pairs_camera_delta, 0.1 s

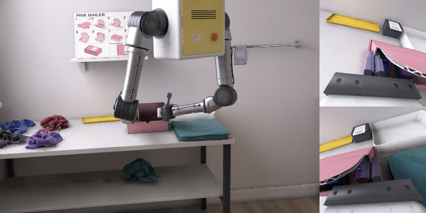R 28 38 2142, -10 3 99, 99 -1 10, 2. L -176 50 2117, -14 3 99, 98 -11 14, 2. Base. Camera 591, -3 -98 -21

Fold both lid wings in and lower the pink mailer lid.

R: rotation rx=-0.1 ry=+0.0 rz=-0.1 grip=+11 | L: position x=+0 y=+0 z=+0 grip=+1
